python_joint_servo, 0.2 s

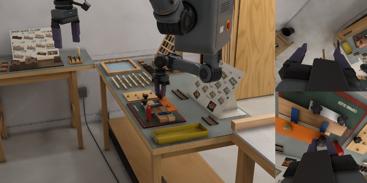R joints -9 -10 26 107 -50 -97 -55, 341 -299 110, 0 0 -100, 98 -22 0, 34. L joints 0 135 4 111 -74 43 119, 371 466 593, 0 0 -100, 0 -100 0, 94. Torso joints 742. Base. Camera -459 1457 883, 45 -82 -36, -88 -47 -2
right.servo_j([-0.153, -0.176, 0.450, 1.863, -0.873, -1.692, -0.955])
right.gripper.move(0.034)
left.servo_j([0.003, 2.355, 0.071, 1.937, -1.290, 0.746, 2.076])
left.gripper.move(0.094)
torso.move(0.742)
base.move(0.000, 0.000, 0.000)

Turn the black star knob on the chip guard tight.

right.servo_j([-0.166, -0.165, 0.426, 1.871, -0.792, -1.686, -0.819])
right.gripper.move(0.000)
